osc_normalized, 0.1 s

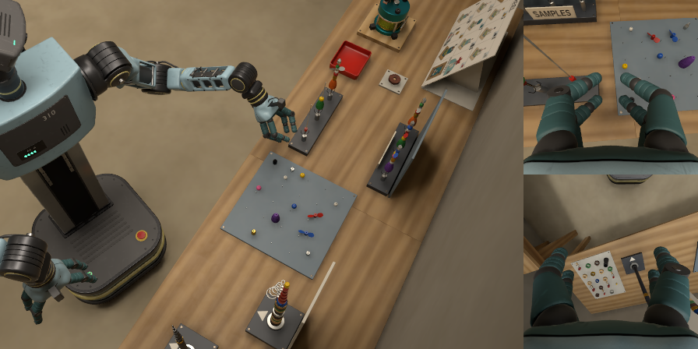R 499 -172 1132, 0 0 -100, 0 100 0, 112, tips 19 -66 131, 19 66 131, -19 66 131, -19 -66 131. L 420 575 898, 71 19 -68, 25 -97 0, 24, tips 19 20 131, 19 -20 131, -19 -20 131, -19 20 131. Base. Camera 966 -86 2239, -32 34 -88, 66 75 5

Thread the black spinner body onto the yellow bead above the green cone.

[0.000, 0.000, 0.000, 0.000, 0.000, 0.000, -1.00, 0.000, 0.000, 0.000, 0.000, 0.000, 0.000, 0.000, 0.000, 0.000, 0.000, 0.000, 0.000, 0.032, -0.055, -0.072, 0.001, 0.009, 0.010, 0.57, 0.000, 0.000, 0.000, 0.000, 0.000, 0.000, 0.000, 0.000, 0.000, 0.000, 0.000, 0.000, 0.000, 0.000, 0.000]
